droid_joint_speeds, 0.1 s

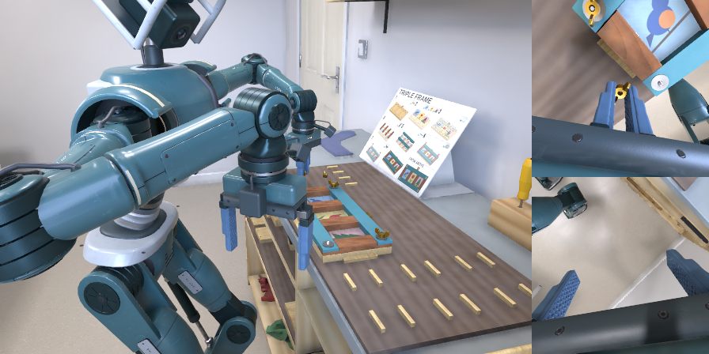R joints 91 86 -75 133 -78 101 -22, 299 -331 194, 0 0 -100, 94 -34 0, 110. L joints 111 71 -120 131 -92 78 20, 336 281 93, 0 1 -100, -62 -79 -1, 13. Torso joints 377. Base. Camera 368 -844 515, -12 92 -36, 99 12 -2

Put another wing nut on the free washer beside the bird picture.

[0.00, 0.00, 0.00, 0.00, 0.00, 0.00, 0.00, 0.00, -0.11, -0.32, 0.09, 0.30, -0.05, -0.07, 0.62, 0.93, 0.000, 0.000, 0.000, 0.00]
